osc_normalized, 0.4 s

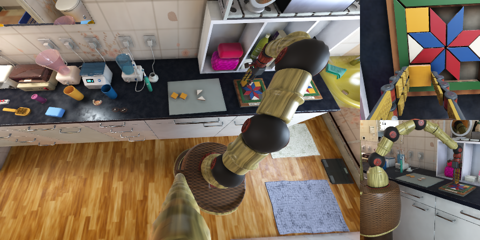R 676 -252 59, 0 0 -100, -99 -16 0, 44. Camera 35 193 812, 36 3 -93, 9 -100 0

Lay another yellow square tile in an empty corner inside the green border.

[0.002, 0.004, -0.059, 0.000, 0.000, 0.000, 0.37]
